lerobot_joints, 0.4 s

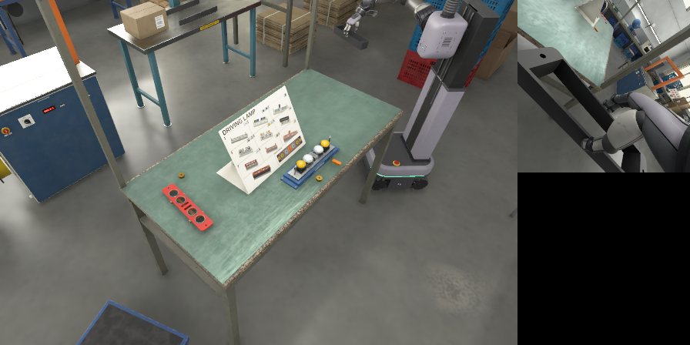R joints 147 90 37 118 -90 -57 4, 450 -273 967, 0 0 -100, 90 43 0, 52, tips 13 6 105, 20 70 105, 6 71 106, -9 36 47. Torso joints 745. Base. Camera 1090 1754 1915, -3 -68 -74, -100 3 1
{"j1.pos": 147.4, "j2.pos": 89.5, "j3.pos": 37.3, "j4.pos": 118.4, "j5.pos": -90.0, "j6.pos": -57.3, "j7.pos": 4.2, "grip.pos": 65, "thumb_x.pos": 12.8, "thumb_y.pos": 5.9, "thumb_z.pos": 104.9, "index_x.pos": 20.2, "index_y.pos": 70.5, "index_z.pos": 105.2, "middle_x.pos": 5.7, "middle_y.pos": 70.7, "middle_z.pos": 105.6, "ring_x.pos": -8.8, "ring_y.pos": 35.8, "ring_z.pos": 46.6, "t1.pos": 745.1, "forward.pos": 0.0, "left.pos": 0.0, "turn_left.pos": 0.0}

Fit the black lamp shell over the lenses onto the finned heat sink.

{"j1.pos": 147.5, "j2.pos": 89.6, "j3.pos": 37.4, "j4.pos": 118.4, "j5.pos": -89.9, "j6.pos": -57.4, "j7.pos": 4.1, "grip.pos": 47, "thumb_x.pos": 14.6, "thumb_y.pos": 35.8, "thumb_z.pos": 99.7, "index_x.pos": 18.9, "index_y.pos": 55.2, "index_z.pos": 103.2, "middle_x.pos": 5.3, "middle_y.pos": 56.6, "middle_z.pos": 103.0, "ring_x.pos": -8.8, "ring_y.pos": 35.9, "ring_z.pos": 46.5, "t1.pos": 745.2, "forward.pos": -80.0, "left.pos": 79.9, "turn_left.pos": -0.1}
